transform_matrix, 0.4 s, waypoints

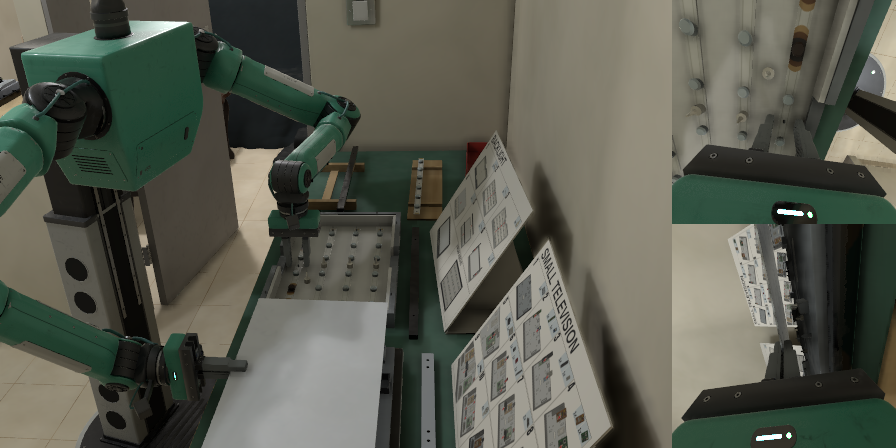R 495 -398 73, 97 25 -1, -1 1 -100, 2. L 407 44 22, 0 -1 -100, -97 -24 0, 30. Base. Camera 1009 -1196 814, -33 83 -46, 94 35 -5
right matrix: 0.249 -0.013 0.968 0.495 -0.968 0.005 0.249 -0.398 -0.009 -1.000 -0.011 0.073; gripper: 0.002
left matrix: 0.236 -0.972 0.004 0.407 -0.972 -0.236 -0.012 0.044 0.012 -0.001 -1.000 0.022; gripper: 0.030
base: 0.000 0.000 0.000

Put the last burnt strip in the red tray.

right matrix: 0.249 -0.004 0.968 0.494 -0.968 0.007 0.249 -0.398 -0.008 -1.000 -0.002 0.074; gripper: 0.000
left matrix: 0.236 -0.972 0.004 0.407 -0.972 -0.236 -0.011 0.044 0.012 -0.001 -1.000 0.014; gripper: 0.000
